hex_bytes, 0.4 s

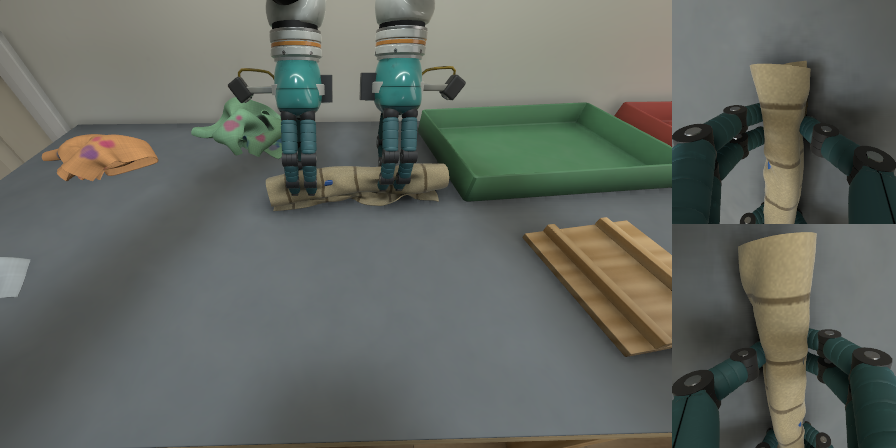R 76 235 332, 0 95 -32, 5 -31 -95, 18, tips 0 -18 145, 12 16 146, -12 17 146. L -46 235 325, 0 95 -32, -4 32 95, 23, tips 0 21 146, 12 -19 147, -12 -20 147. Base. Head 0 45. Camera 265, 0 71 71, 100 0 0

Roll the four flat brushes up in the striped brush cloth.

7FF7E682481D8037FCF918008008008008008008008008008018188227E87FD801EF8800800800800800800800800800800800800800800
